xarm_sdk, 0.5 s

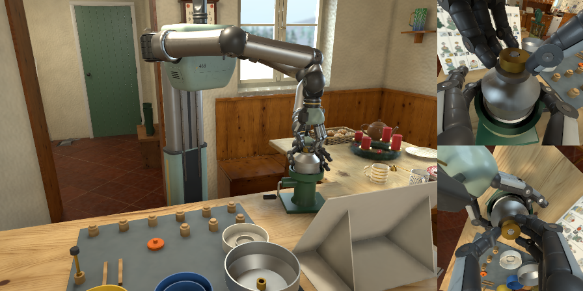R 590 84 237, 2 -3 -100, 98 21 1, 33, tips 0 -24 145, 23 16 145, 0 26 147, -23 16 145. L 589 85 172, 65 -68 -33, -72 -70 1, 84, tips 0 53 145, 23 -78 145, 0 -49 147, -23 -78 145. Base. Camera 1231 -857 607, -74 60 -31, 63 77 -2
right.set_servo_cartesian([590.3, 84.2, 237.5, 179.6, 2.1, 102.1])
right.set_gripper_position(220)
right.move_thumb(0.0, -24.3, 144.8)
right.move_index(23.0, 16.4, 144.8)
right.move_middle(0.0, 26.0, 147.0)
right.move_ring(-23.0, 15.5, 144.9)
left.set_servo_cartesian([589.0, 85.4, 171.9, 178.0, -70.4, -44.0])
left.set_gripper_position(565)
left.move_thumb(0.0, 52.5, 145.1)
left.move_index(23.0, -78.1, 144.7)
left.move_middle(0.0, -49.0, 146.6)
left.move_ring(-23.0, -77.7, 144.9)
base.move(0.0, 0.0, 0.0)

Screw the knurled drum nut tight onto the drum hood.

right.set_servo_cartesian([591.9, 84.5, 237.6, 181.3, 1.6, 160.2])
right.set_gripper_position(309)
right.move_thumb(0.0, -32.0, 144.9)
right.move_index(23.0, 27.7, 145.9)
right.move_middle(0.0, 32.7, 147.0)
right.move_ring(-23.0, 27.9, 145.9)
left.set_servo_cartesian([587.9, 86.0, 171.8, 178.8, -70.4, -44.6])
left.set_gripper_position(465)
left.move_thumb(0.0, 29.0, 143.8)
left.move_index(23.0, -78.4, 144.6)
left.move_middle(0.0, -13.5, 140.7)
left.move_ring(-23.0, -77.8, 144.8)
base.move(0.1, 0.1, 0.0)
